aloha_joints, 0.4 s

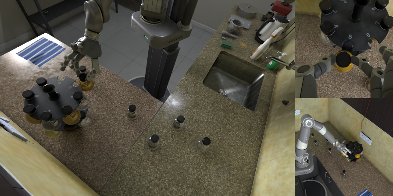R joints -41 16 -30 134 95 16 -19, 567 143 261, 51 22 -83, 40 -92 0, 33, tips 0 -31 175, 30 95 176, 0 26 178, -30 100 175. Torso joints 872. Camera 659 682 840, -39 -39 -83, -80 59 10
[-0.710, 0.283, -0.528, 2.338, 1.666, 0.274, -0.337, 0.22, 0.000, -0.031, 0.175, 0.030, 0.095, 0.176, 0.000, 0.026, 0.178, -0.030, 0.100, 0.175, 0.872]

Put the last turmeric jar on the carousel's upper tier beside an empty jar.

[-0.708, 0.358, -0.548, 2.234, 1.508, 0.318, -0.181, 0.12, 0.000, -0.017, 0.171, 0.030, 0.094, 0.176, 0.000, 0.004, 0.170, -0.030, 0.100, 0.175, 0.871]
